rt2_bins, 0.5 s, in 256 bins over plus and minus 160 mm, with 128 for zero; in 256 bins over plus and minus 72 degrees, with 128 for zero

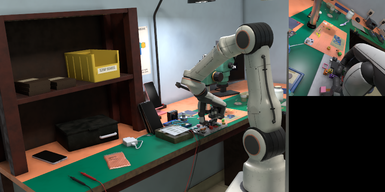R 400 -355 19, 8 -4 -100, -42 -91 0, 0, tips 24 52 155, 26 82 157, 10 62 96, -14 58 83, -31 57 76. Camera -201 1183 560, 52 -83 -22, -86 -51 -8

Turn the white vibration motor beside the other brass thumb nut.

0 128 128 143 128 128 128 254 128 128 128 128 128 128 127 128 132 128 128 131 128 127 133
